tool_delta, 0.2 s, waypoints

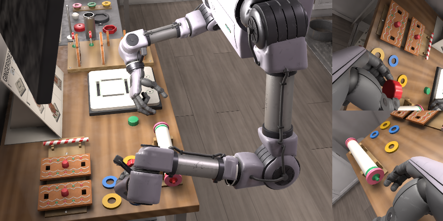R -28 975 1306, 79 54 -28, -54 39 -75, 60, tips 15 9 125, 24 84 125, 5 84 125, -11 40 66, -27 38 59. L -88 892 903, 16 21 97, 57 -82 9, 31, tips 15 -24 125, 23 -70 125, 5 -70 125, -12 -43 56, -28 -40 50. Base. Camera 1926, 0 61 79, 100 0 0

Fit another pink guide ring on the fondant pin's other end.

R487506495495469468499t500500500i501500500m500501500r500500500l500500500 L500500500500500500485t501487497i499507498m500507498r500500500l500500500 B500500500
